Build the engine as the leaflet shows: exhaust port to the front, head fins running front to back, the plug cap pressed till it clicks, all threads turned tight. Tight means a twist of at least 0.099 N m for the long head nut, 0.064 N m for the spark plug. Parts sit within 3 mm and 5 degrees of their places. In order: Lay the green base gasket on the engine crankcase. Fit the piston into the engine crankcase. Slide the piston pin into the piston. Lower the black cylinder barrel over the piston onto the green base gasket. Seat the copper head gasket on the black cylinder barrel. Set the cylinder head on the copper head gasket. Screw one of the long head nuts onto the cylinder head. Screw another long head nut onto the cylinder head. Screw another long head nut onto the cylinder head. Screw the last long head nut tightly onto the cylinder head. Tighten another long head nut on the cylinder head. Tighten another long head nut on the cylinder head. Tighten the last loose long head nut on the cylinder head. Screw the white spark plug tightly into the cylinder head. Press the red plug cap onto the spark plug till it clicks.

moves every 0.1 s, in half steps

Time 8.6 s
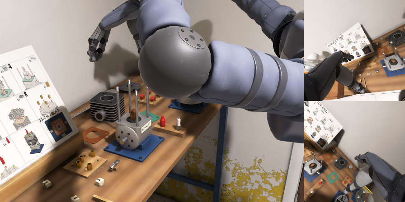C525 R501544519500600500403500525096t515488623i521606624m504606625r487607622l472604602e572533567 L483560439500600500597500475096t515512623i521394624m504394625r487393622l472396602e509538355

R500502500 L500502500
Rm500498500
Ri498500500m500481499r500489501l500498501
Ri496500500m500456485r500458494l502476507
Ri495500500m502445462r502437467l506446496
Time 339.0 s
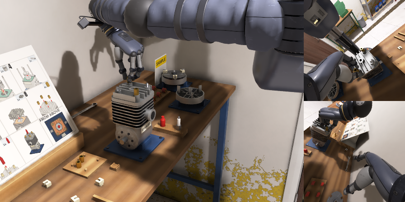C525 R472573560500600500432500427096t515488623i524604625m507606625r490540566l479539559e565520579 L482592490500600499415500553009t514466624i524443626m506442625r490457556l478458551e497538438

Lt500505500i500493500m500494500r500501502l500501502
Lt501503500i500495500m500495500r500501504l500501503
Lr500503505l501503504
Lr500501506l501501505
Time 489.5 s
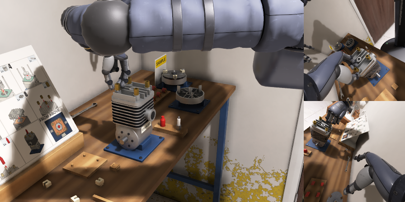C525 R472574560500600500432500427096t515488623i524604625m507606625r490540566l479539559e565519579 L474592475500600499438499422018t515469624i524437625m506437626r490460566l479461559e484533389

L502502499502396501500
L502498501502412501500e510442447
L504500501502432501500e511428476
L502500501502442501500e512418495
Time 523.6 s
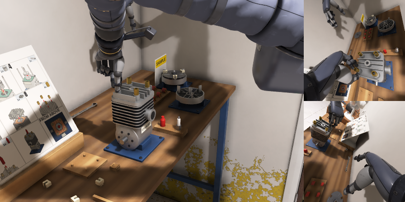C525 R472573560500600500432500427096t515488623i524604625m507606625r490540566l479539559e565521579 L475592475499600500522500402019t515470625i524436625m506437626r490460566l478461560e489507383

L502502501501454498500e503488503
L500502500502470501500
hold
L498500499500498500500
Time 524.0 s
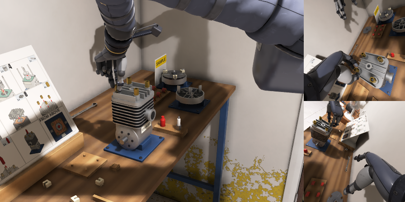C525 R472573560500600500432500427096t515488623i524604625m507606625r490540566l479539559e565520579 L475592475500600500542500409019t515470625i524436625m506437626r490460566l478461560e489506383

hold
hold
hold
hold
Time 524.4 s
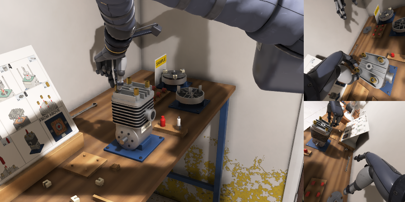C525 R472573560500600500432500427096t515488623i524604625m507606625r490540566l479539559e565521579 L475592475500600500543500409019t515470625i524436625m506437626r490460566l478461560e489506383

Lt500495500i500505500m500506500
hold
Lt500495500i500506500m500506500
Lt500495500i500506500m500506500
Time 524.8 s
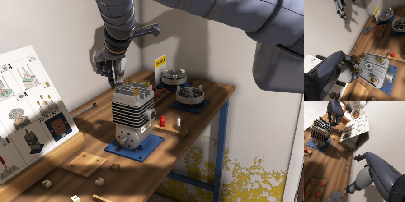C525 R472573560500600500432500427096t515488623i524604625m507606625r490540566l479539559e565521579 L475592475500600500542500409009t515466625i524441626m506442626r490460566l478461560e489506383

Lt500495500i499502500m500504500
Lt500496499i499502499m500502499
Lt501492497i499504498m500504497r500500498l501500498
Lt501490496i499506498m500505497r500500497
L502504501500506500500t501492497l501500497
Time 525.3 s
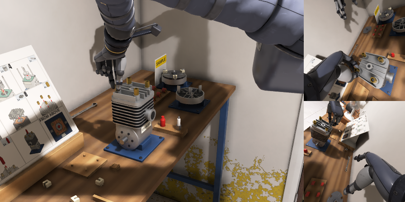C525 R472573560500600500432500427096t515488623i524604625m507606625r490540566l479539559e565521579 L475592475500600500542500409006t515464624i524442626m506444626r490460564l479461558e489506383

L502504499500524500500r500500497e505484505
L500502500500538500500r500500497l501500498e500504494
L500502500500544500500t502491498r500500497l500500498e489548472
L501502498500548500500t502492497m499503498r500500497l500500498e484582460
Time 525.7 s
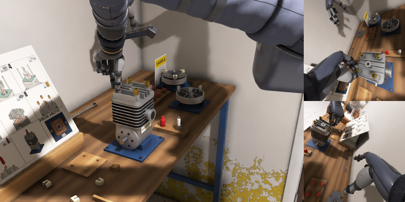C525 R472574560500600500432500427096t515488623i524604625m507606625r490540566l479539559e565520579 L475592476500600499520499402006t515464624i524442626m506445625r490460561l479461555e488510381

L501502498500556500500l500500498e484604467
L500502500500566500500r500499497l500499498e487610486
L500502500500574500500t500492498l500499498
L500502500502586501500i498507497l500499498
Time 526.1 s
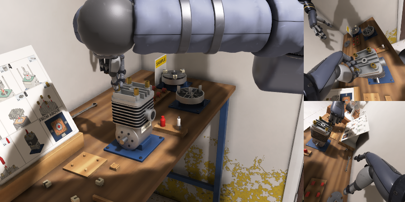C525 R472573560500600500432500427096t515488623i524604625m507606625r490540566l479539559e565521579 L475592475500600499474499404004t517463623i524442626m505446624r490459558l479460553e486531378

L499502502502600501500r499499499
L499502502500608500500t499491497i498508497l500499499
L499502502499610502500t499490496m501503499r499499499e499510605
L502502501499610502500r500499499
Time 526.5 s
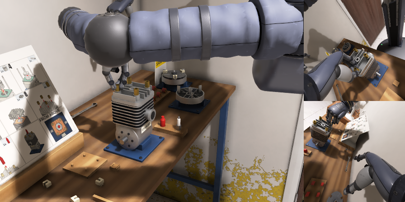C525 R472573560500600500432500427096t515488623i524604625m507606625r490540566l479539559e565521579 L474593476500600501414500449003t517462624i524442626m506446624r490458557l478459551e484539396

L502502501499610502500t498490497i498509497r500499499e513490613
L502502501498610501500
L500502500497610503500e527480598
L501502498499610504500
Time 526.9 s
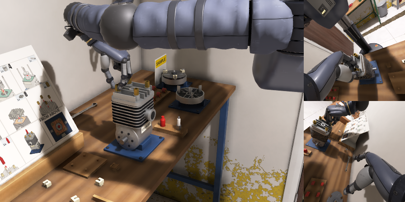C525 R472574560500600500432500427096t515488623i524604625m507606625r490540566l479539559e565520579 L475593476501600501404501527004t517463624i524443625m506447624r490457556l478459551e488538419

L501502498499608504500e520464563
L501500498498576501500
L499500498497534503500t497489496m500502499
hold
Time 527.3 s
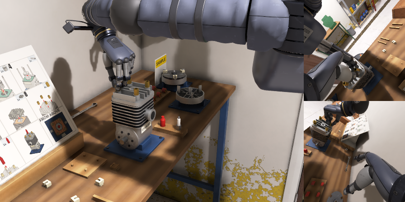C525 R472574560500600500432500427096t515488623i524604625m507606625r490540566l479539559e565520579 L475592476501600501432501573004t517463624i524442626m506447624r490457556l478459551e491534428

hold
L499502498499500502500
hold
hold
Lt496489496i499508497
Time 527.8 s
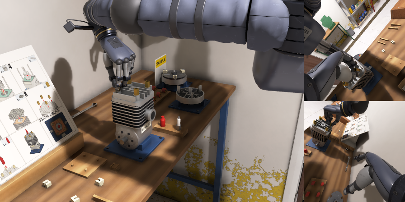C525 R472573560500600500432500427096t515488623i524604625m507606625r490540566l479539559e565520579 L475593476500600500432500573004t517463624i524442626m506447624r490457556l478459551e491534428

hold
hold
hold
hold
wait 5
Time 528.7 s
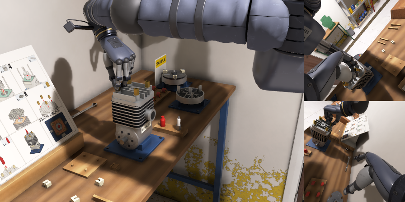C525 R472573560500600500432500427096t515488623i524604625m507606625r490540566l479539559e565520579 L475592476500600500432500573003t516463624i525443625m506446625r490457556l478459551e491534428

Lt496489496m500501500
hold
hold
hold
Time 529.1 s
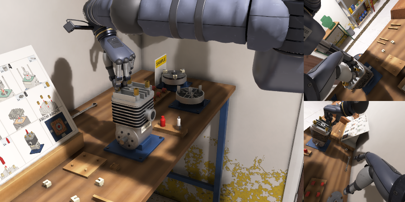C525 R472573560500600500432500427096t515488623i524604625m507606625r490540566l479539559e565520579 L475592476500600500432500573003t515463624i525443625m506446625r490457556l478459551e491534428

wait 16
Lt499490497
Lt499496499i499503499m500501500
Lt500501500i500499500m500499500
Lt500502500i500498500m500498500
Lt500503500i500497500m500496500
Lt500503500i500496500m500495500
Lt500506500i500494500m500490500r500502502l500501502
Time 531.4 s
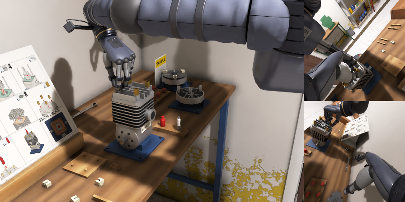C525 R472573560500600500432500427096t515488623i524604625m507606625r490540566l479539559e565520579 L475592476500600500432500573011t515467624i525440625m506442625r490457556l478459551e491534428

Li499495500m500490500r500502506l501502505
Lm501494500r500500505l500501504
Lm501499500r500500503
Lr500500502l500500502
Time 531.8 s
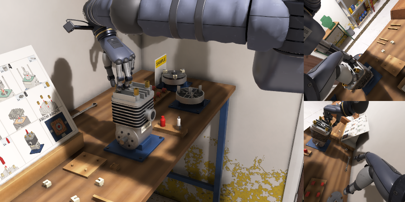C525 R472573560500600500432500427096t515488623i524604625m507606625r490540566l479539559e565520579 L475592476500600500432500573022t515471624i524435625m506433625r490459561l478460555e491534428

L500498500m500501500r500500502
L500494500r500500502
L500488500r500500502l501500502e502478501
L502480501r500500502e501468502
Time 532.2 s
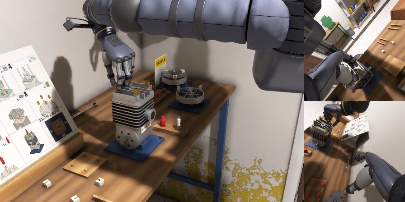C525 R472574560500600500432500427096t515488623i524604625m507606625r490540566l479539559e565521579 L475591476500600500432500573022t515472624i524435625m507434625r490459564l478460557e491532428

L502474501r500500502e501466502
L500472500l500500501e502470499
L501478498r500501501e501472502
L501484498
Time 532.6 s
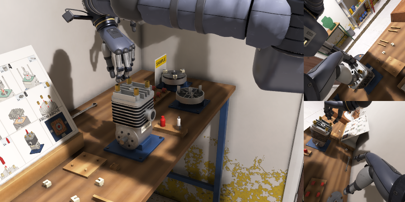C525 R472573560500600500432500427096t515488623i524604625m507606625r490540566l479539559e565521579 L475585476500600500432500573022t515472624i524435625m507434625r490459566l478460559e492526428

L500490500
hold
L500502500
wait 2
Li500499500
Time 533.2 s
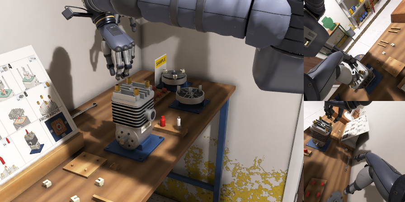C525 R472573560500600500432500427096t515488623i524604625m507606625r490540566l479539559e565521579 L475584476500600500432500573022t515472624i524435625m507434625r490460566l478460559e492525428

Lt500506501i499492502m499506497
Lt500519503i497478503m499517483
Lt500531501i494469500m499520467
Lt501532497i496470496m500514459
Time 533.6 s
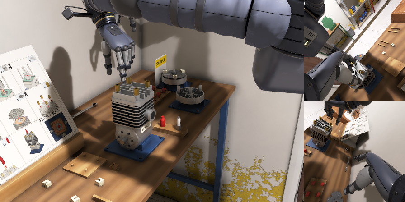C525 R472573560500600500432500427096t515488623i524604625m507606625r490540566l479539559e565521579 L475584476500600500432500573050t514496627i520408627m505454599r490460566l478460559e492525428

Lt501522496m501505470
Li496491497m501500484
Lt500505499m500500494
hold
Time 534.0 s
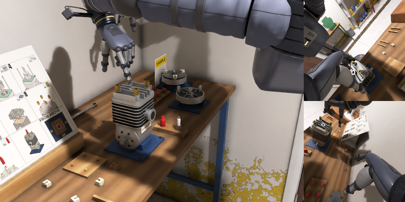C525 R472573560500600500432500427096t515488623i524604625m507606625r490540566l479539559e565521579 L475584476500600500432500573072t515512623i515394623m506456575r490460566l478460559e492525428

hold
L500502500500492500500t500494501i500512502
L500502500500480500500t500487502i500519498
L498502499500462500500t500486501i500516495e492514483
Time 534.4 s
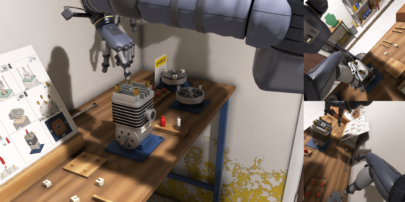C525 R472573560500600500432500427096t515488623i524604625m507606625r490540566l479539559e565521579 L475584476500600500425500566056t515504625i515410624m506456575r490460566l478460559e492526427

L499502498500448500500t500489501i500513486e487522472
L499502496500432500500i501511486
L499500498500422500500t500498497i501511490e481498445
L501502498500418500500t500495492i501510496
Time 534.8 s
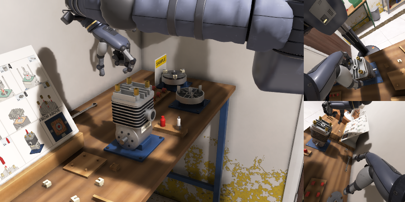C525 R472573560500600500432500427096t515488623i524604625m507606625r490540566l479539559e565521579 L474583476499600500402500520039t515495624i516425608m506456575r490460566l478460559e488529419

L501502498500416500500t500490484i501509499
L500506500502416499500t501490484
L498508499502416501500t501490489i501504500
L499514498500416500500t501490496i500502500
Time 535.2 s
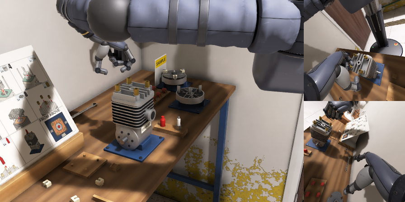C525 R472574560500600500432500427096t515488623i524604625m507606625r490540566l479539559e565521579 L474585476499600500409499458022t516482607i517433608m506457575r490460566l478460559e485531402

L501516498500416500500t501490499e498490415
Re500496500 L500518500502416501500t500500499i500502499m500500499e503482418
L500518500502418501500t500500499i501505498m500500497r500500498l501500499e505480427
L501516498502426501500t500498500i500500499m501500500r500500501l501501500e507472442
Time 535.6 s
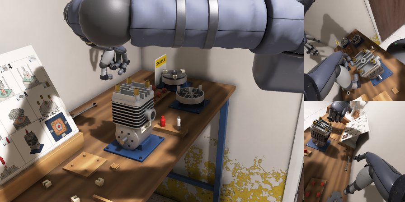C525 R472573560500600500432500427096t515488623i524604625m507606625r490540566l479539559e565520579 L474588476500600500450499413016t517477606i518436607m506457573r490460565l479460559e485528385

L501518498501438498500i500499500m500500501r500500501e509468459
L500510500500456500500r500500501l500500501e507472475
L500508500500472500500t500499499i500502500r500500499e504482486
Lt501499500i500499501r500499500e502488492
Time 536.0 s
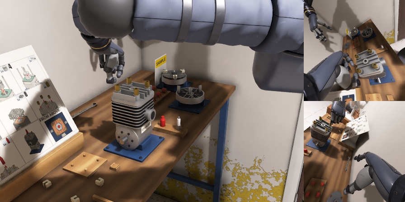C525 R472573560500600500432500427096t515488623i524604625m507606625r490540566l479539559e565520579 L474590476500600500477500403013t517474606i518435607m506457574r490460566l479461560e486524379

hold
Lt500499500
L500502500500500500500
Lr500501500
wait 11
L500510500
